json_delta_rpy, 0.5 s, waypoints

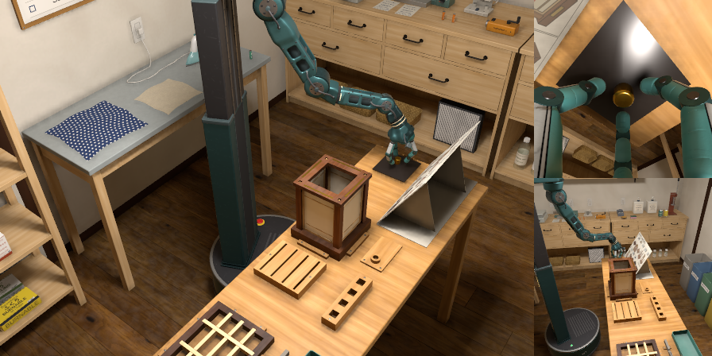R 553 52 55, 0 0 -100, -99 16 0, 46, tips 0 -32 152, 27 16 153, -27 16 152. Base. Camera 569 -1746 1407, -23 74 -63, 97 25 -5

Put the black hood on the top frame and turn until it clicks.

{"arm": {"position": {"x": 0.1, "y": 0.0, "z": -7.1}, "rotation": {"roll": 0.0, "pitch": -0.2, "yaw": 0.0}, "grip": 0.30, "thumb": {"thumb_x": 0.0, "thumb_y": 2.3, "thumb_z": 0.0}, "index": {"index_x": -2.6, "index_y": -1.8, "index_z": 0.2}, "middle": {"middle_x": 0.7, "middle_y": -0.2, "middle_z": -0.1}}, "base": {"forward": 0.1, "left": 0.0, "turn_left": 0.0}}
